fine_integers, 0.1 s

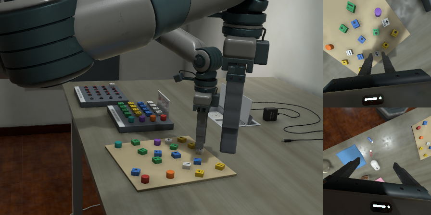R 673 -342 283, 0 0 -100, 29 96 0, 128. L 723 166 47, 0 0 -100, 29 96 0, 34. Base. Camera 491 -1001 534, 9 95 -31, 100 -7 5
67344,-34213,28259,-4533,-31074,-46,12800,72313,16649,4723,4679,31040,17,3408,0,0,0

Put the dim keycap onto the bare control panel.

67335,-34209,28270,-4534,-31076,-21,12800,72364,16676,3827,4678,31041,21,3408,-1,2,2
